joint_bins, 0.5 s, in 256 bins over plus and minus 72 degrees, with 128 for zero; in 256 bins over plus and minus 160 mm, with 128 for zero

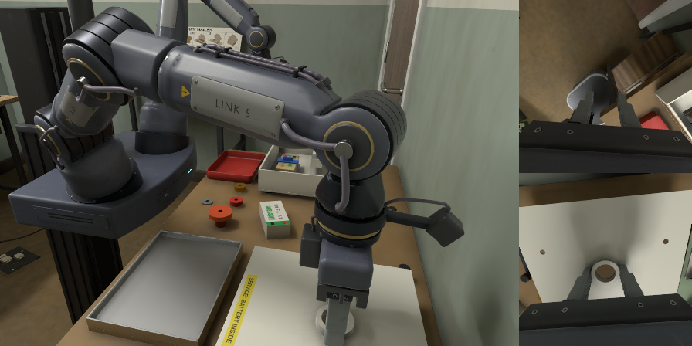R joints 26 51 11 41 -27 83 -17, 592 -474 927, 0 0 -100, 0 -100 0, 43. L joints -33 6 -37 123 -21 53 54, 336 260 942, 0 0 -100, 70 -71 -1, 38. Torso joints 480. Base. Camera 572 -795 1254, -20 88 -43, 97 22 1

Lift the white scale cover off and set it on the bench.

132 136 127 127 128 120 124 78 128 128 128 128 128 128 128 88 128 128 128 128
